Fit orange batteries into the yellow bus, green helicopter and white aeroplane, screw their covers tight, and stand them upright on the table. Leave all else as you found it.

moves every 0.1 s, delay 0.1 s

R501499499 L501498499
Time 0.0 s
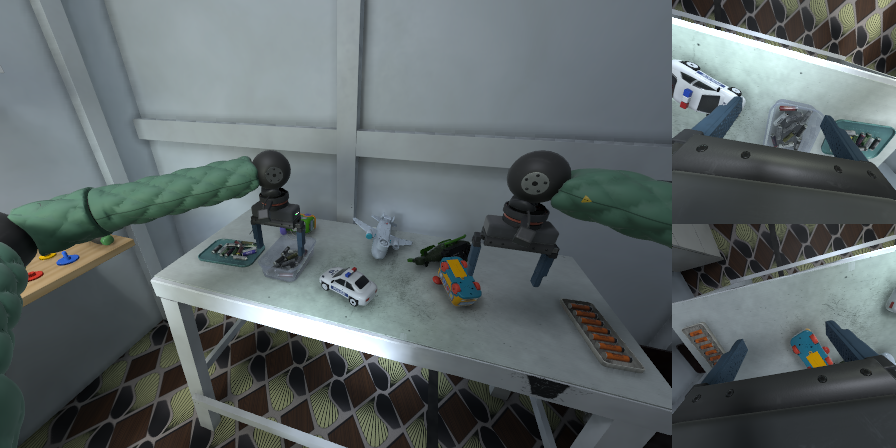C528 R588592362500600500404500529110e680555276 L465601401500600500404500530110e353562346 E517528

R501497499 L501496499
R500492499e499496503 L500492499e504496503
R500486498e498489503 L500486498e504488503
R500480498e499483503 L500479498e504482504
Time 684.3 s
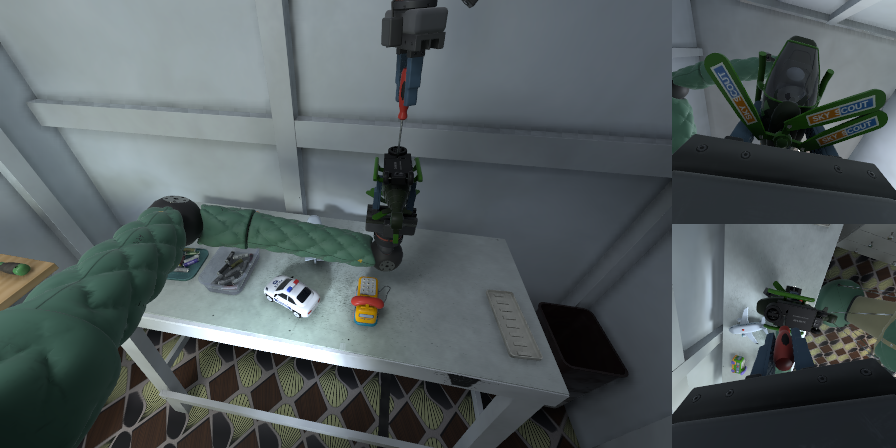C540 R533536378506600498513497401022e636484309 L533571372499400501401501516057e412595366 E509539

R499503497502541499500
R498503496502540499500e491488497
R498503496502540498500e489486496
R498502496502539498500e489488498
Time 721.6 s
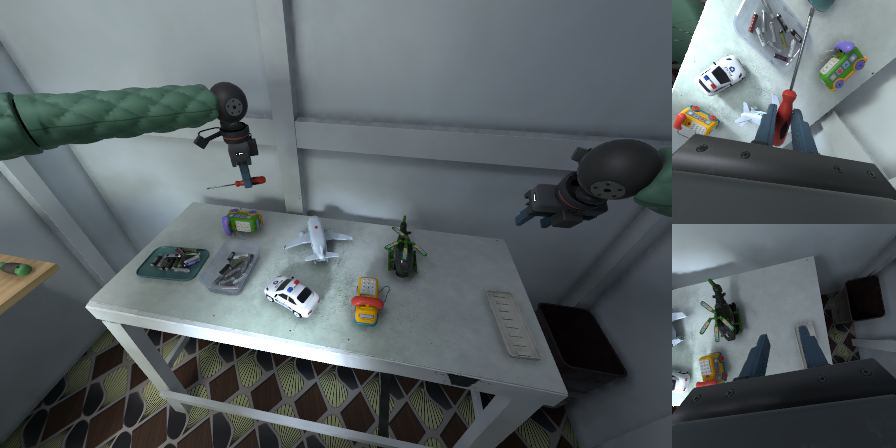C540 R611597368508587549599500484042e694545249 L434600421501600500463500593021e343537331 E509539

L449509531500477501500
L452521529501477500500e500510502
L457532525501478500500e502510504
L461538523501479500500e505514508
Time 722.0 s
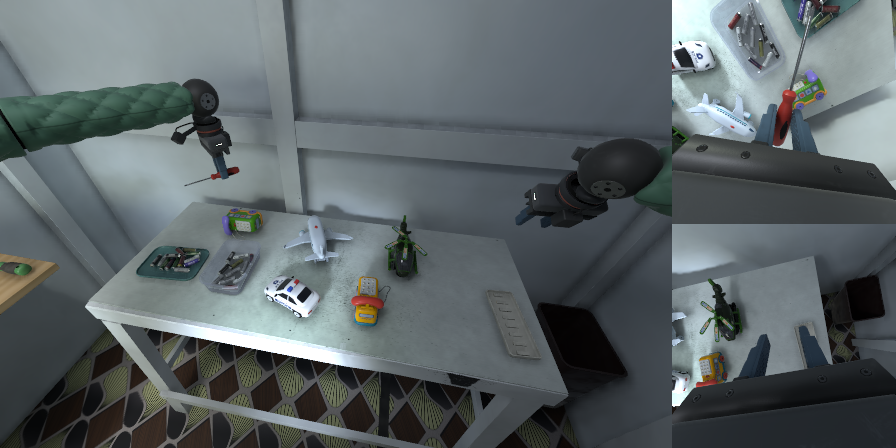C540 R611597368508587549599500484042e694545249 L413606434501600500433501575021e341541329 E509539

L463544522500479501500e508516511
L464544522500480501500e509516511
L465544521501480500500e511516514
L464545521501480500500
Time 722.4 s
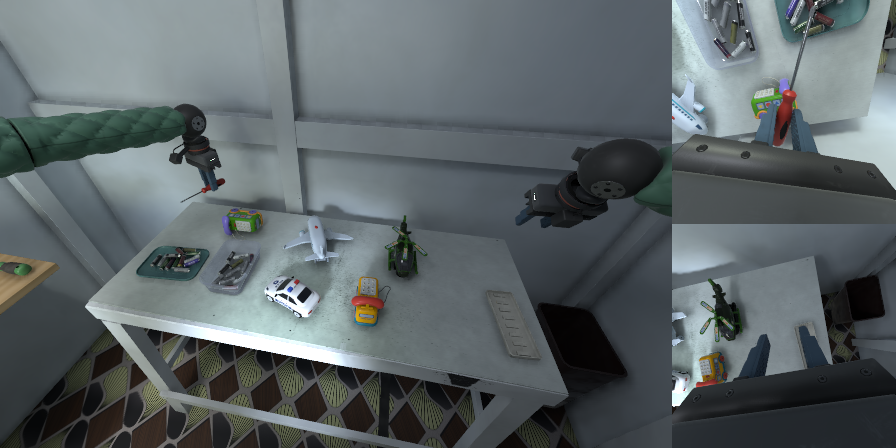C540 R611597368508587549599500484042e694545249 L396625444501600500414501550021e342547331 E509539

L465543521501480500500
L464545522501480500500
L465544522501480500500
L466543521500480501500e525522523
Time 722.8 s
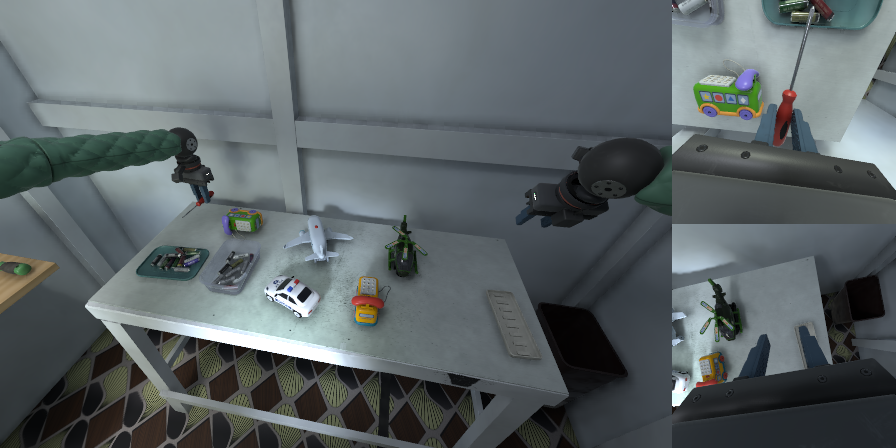C540 R611596368508587549599500484042e695545249 L381644454501600500402501522021e347556336 E509539

L470544518500483501500
L477543515501486500500
L487537508501492500500
L494529503501496501500
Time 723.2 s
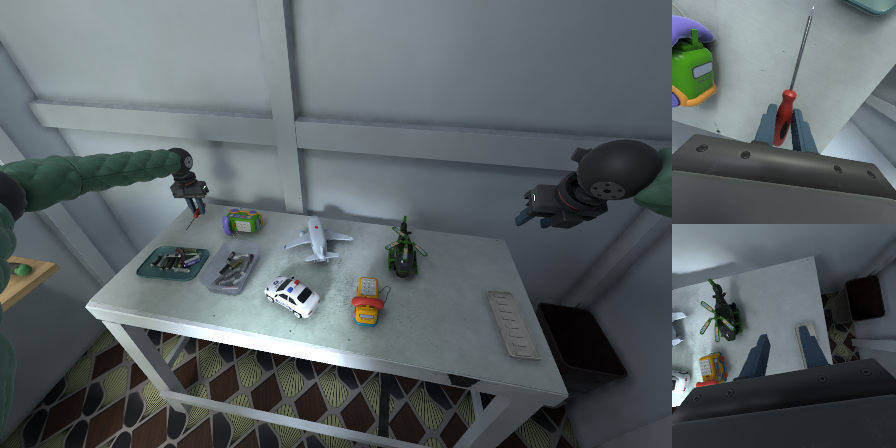C540 R611597367508587549599500484042e695545249 L368664461501600500400501498021e354566342 E509539

L500514499
L501503498
hold
hold
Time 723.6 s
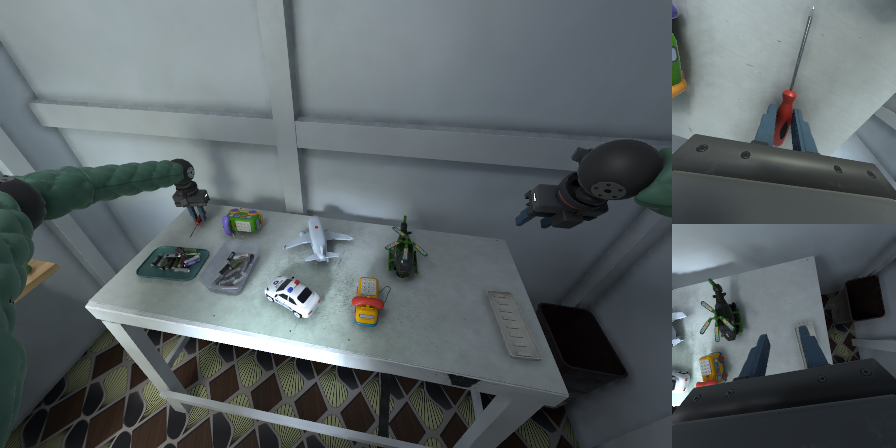C540 R611597367508587549599500484042e695545249 L367670462500600501400500496021e355568343 E509539

hold
hold
L502498499
hold
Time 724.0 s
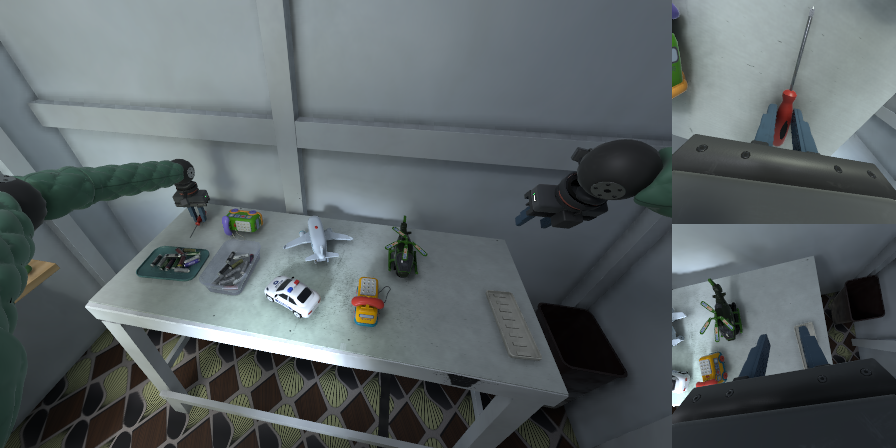C540 R611597367508587549599500484042e695545249 L368670462500600501400500496021e355569343 E509539

hold
hold
L501499500
L501501501
L502502501
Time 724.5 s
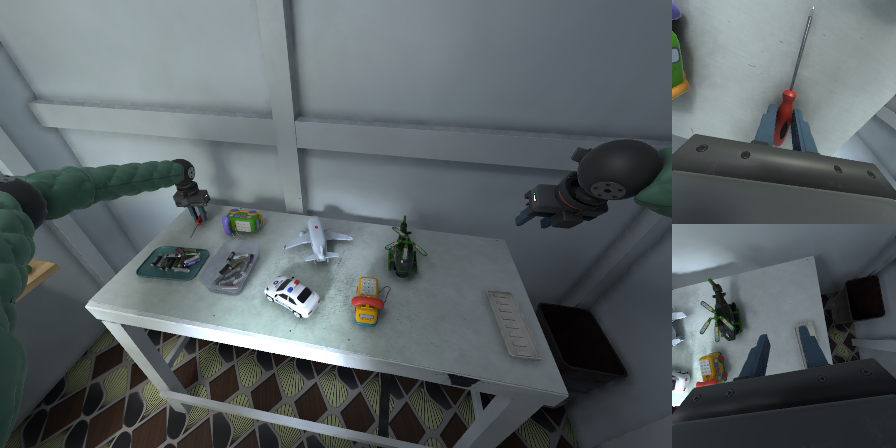C540 R611597367508587549599500484042e695545249 L368671462500600501400500496021e356569343 E509539

L502502501500501500500
L502501500e513505511
hold
L501498499500500500500
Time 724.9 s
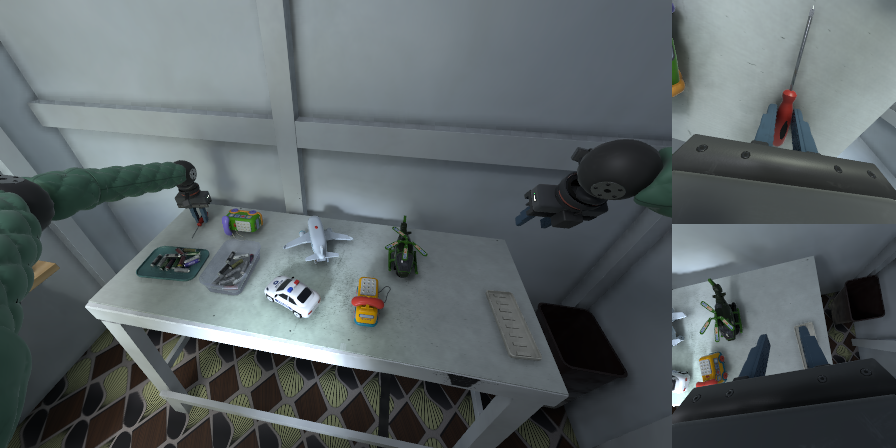C540 R611597367508587549599500484042e695545249 L368672463500600500400500497021e357569344 E509539

hold
hold
L500498499500500500521
hold
hold
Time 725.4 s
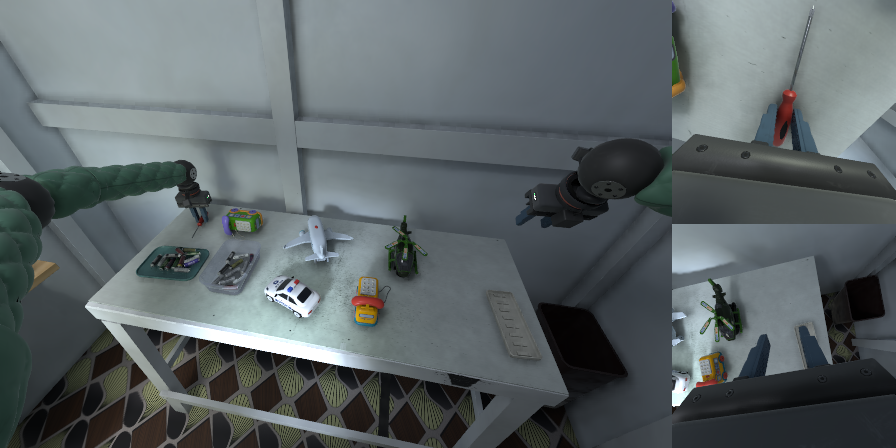C540 R611597367508587549599500484042e695545249 L368672463501600500400501497027e358569345 E509539

hold
hold
hold
L500483498
L500467498
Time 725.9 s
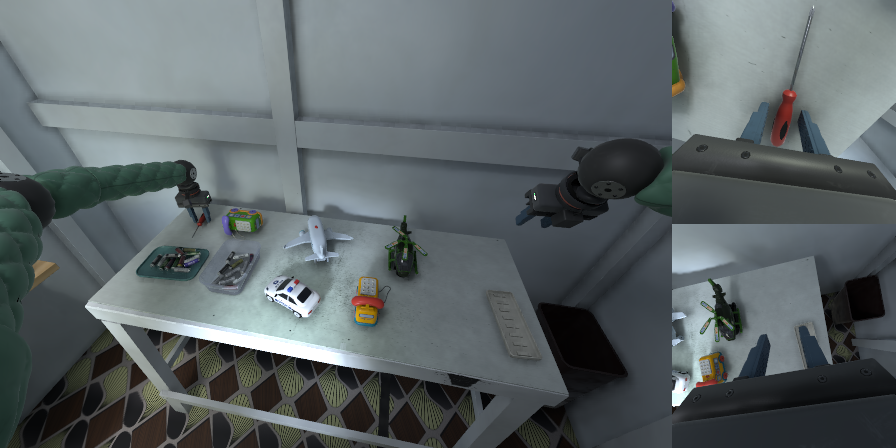C540 R611597367508587549599500484042e695545249 L368672463500600500400500497042e357568344 E509539

L500451498
L501443498e498478501
L501438499e499475500
L501438499e499478501
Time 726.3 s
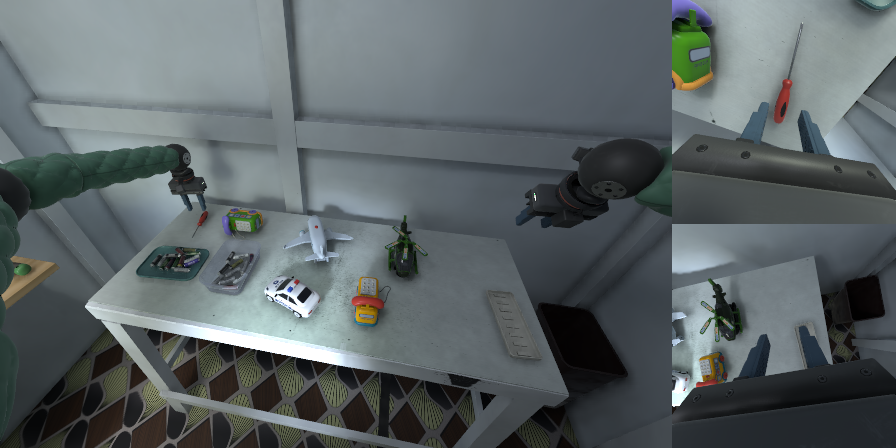C540 R611597367508587549599500484042e695545249 L369651463500600501400500497042e352557340 E509539

L500450499e502485501
L500464499e505491505
L500481499e507496506
L500493498
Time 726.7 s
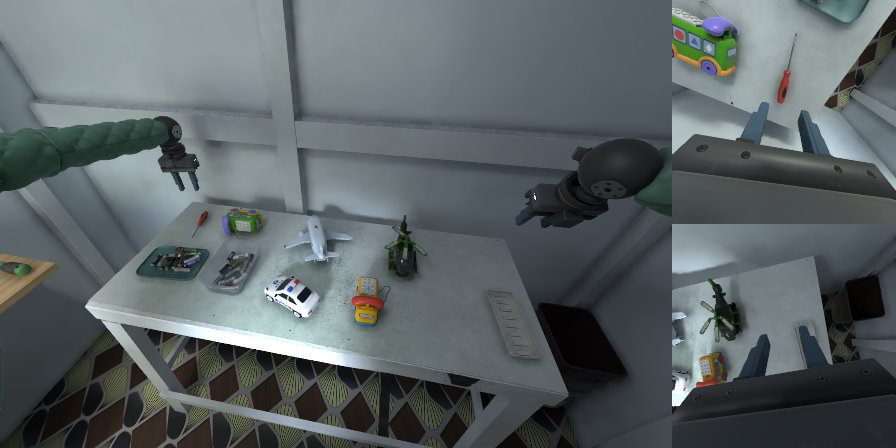C540 R611597368508587549599500484042e694545249 L368632463500600500400500497042e350551339 E509539

hold
hold
hold
hold
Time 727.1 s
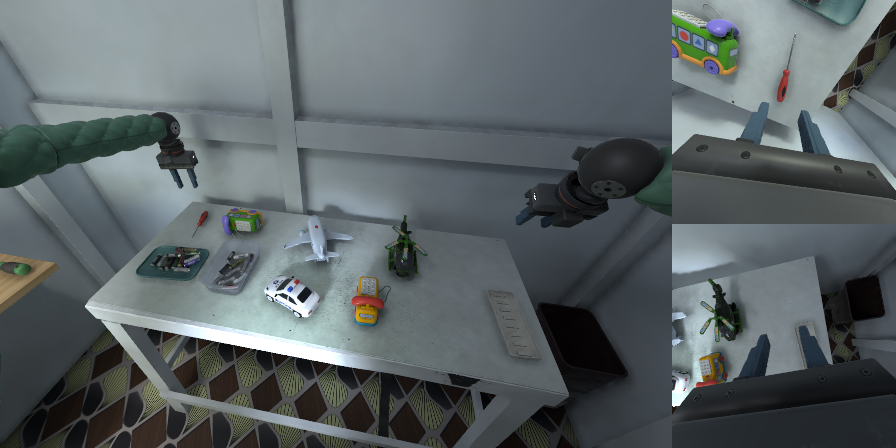C540 R611596368508587549599500484042e695545249 L368632463501600500400501497042e350551338 E509539

hold
hold
hold
hold
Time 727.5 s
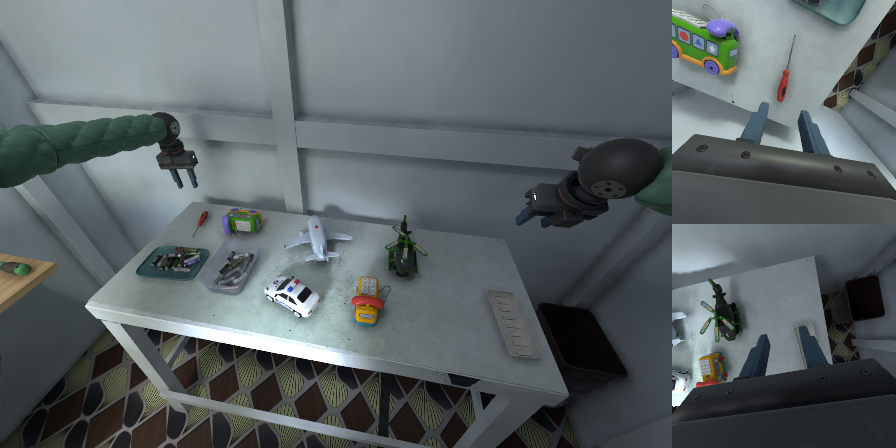C540 R611596368508587549599500484042e695545249 L368632463501600500400501497042e350551338 E509539

hold
hold
hold
hold
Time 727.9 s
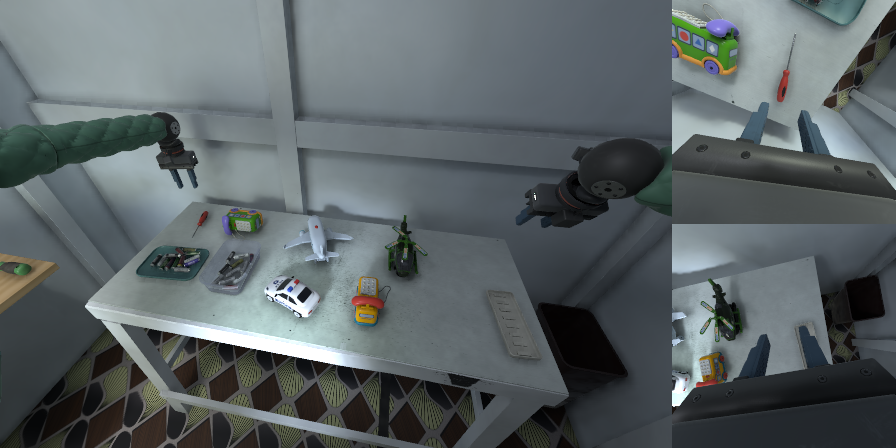C540 R611596368508587549599500484042e695545249 L368632463501600500400501497042e350551338 E509539

done
